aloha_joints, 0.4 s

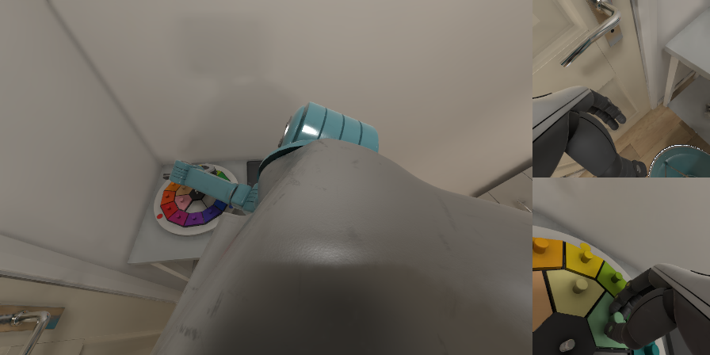R joints 17 12 4 80 -26 -91 83, 429 -445 44, 1 0 -100, -2 -100 0, 12, tips 15 31 124, 23 58 125, 6 60 125. L joints 13 18 -31 131 20 -113 63, 312 109 172, -37 -30 -88, -87 -22 44, 60, tips 15 -9 124, 21 -84 125, 4 -84 125. Torso joints 421. Base. Head -73 52. Camera 57 -72 672, 18 -59 -78, -96 -29 0
[0.224, 0.310, -0.536, 2.282, 0.352, -1.981, 1.098, 0.62, 0.015, -0.009, 0.124, 0.021, -0.084, 0.125, 0.004, -0.084, 0.125, 0.291, 0.213, 0.070, 1.405, -0.450, -1.585, 1.451, 0.13, 0.015, 0.031, 0.124, 0.023, 0.058, 0.125, 0.006, 0.060, 0.125, 0.421, 0.000, 0.000, 0.000, -1.275, 0.902]

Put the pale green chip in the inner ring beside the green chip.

[0.223, 0.310, -0.537, 2.284, 0.351, -1.982, 1.099, 0.63, 0.015, -0.009, 0.124, 0.021, -0.084, 0.125, 0.004, -0.084, 0.125, 0.230, 0.234, 0.106, 1.592, -0.431, -1.694, 1.372, 0.34, 0.015, 0.023, 0.125, 0.023, 0.069, 0.126, 0.007, 0.068, 0.126, 0.421, 0.000, 0.000, 0.000, -1.274, 0.902]
